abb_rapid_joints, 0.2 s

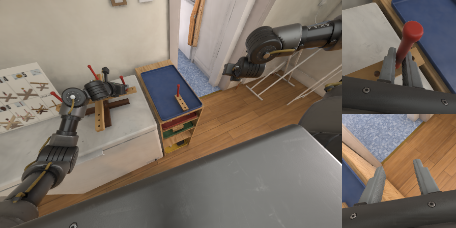R joints 122 62 -132 130 -75 -46 5, 512 -487 1080, 64 -37 -67, -50 -86 0, 46. L joints 42 13 -29 89 -52 -49 -122, 692 67 992, 66 -45 -60, -56 -83 0, 12. Torso joints 802. Base. Head -19 57. Camera 117 -23 1484, 52 -18 -84, -32 -95 0
T_ROB_R: MoveAbsJ [121.7,61.8,-132.3,130.5,-74.5,-45.5,5.5], vmax, fine, tool0;
T_ROB_R: g_MoveTo 46.4;
T_ROB_L: MoveAbsJ [42.5,13.5,-28.8,88.6,-52.3,-48.9,-122.0], vmax, fine, tool0;
T_ROB_L: g_MoveTo 11.8;
Set_torso [801.6];
Set_base [0.0,0.0,0.0];
Set_head [-18.8,56.9];

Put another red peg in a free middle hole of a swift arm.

T_ROB_L: MoveAbsJ [42.1,13.6,-29.0,88.7,-51.6,-48.6,-122.5], vmax, fine, tool0;
T_ROB_L: g_MoveTo 0.0;
